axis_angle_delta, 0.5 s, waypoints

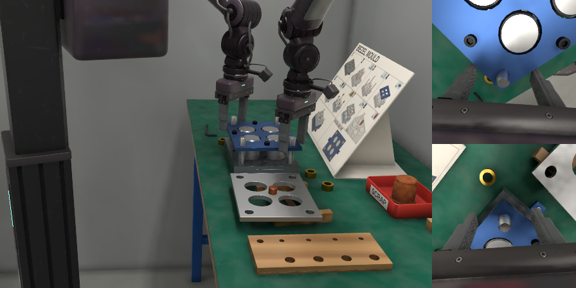R 463 -63 82, -1 -1 -100, -90 -44 1, 75. L 402 129 80, -1 1 -100, -89 -45 0, 74. Base. Camera -188 -948 488, 42 83 -36, 90 -44 4

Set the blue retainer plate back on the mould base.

right position: -0.4 1.5 -3.2; rotation: 0.97 0.19 -0.13 2.6; gripper: 7.0
left position: 0.5 -1.3 -3.0; rotation: -0.80 -0.53 -0.30 2.6; gripper: 6.9
base: 0.0 0.0 0.0
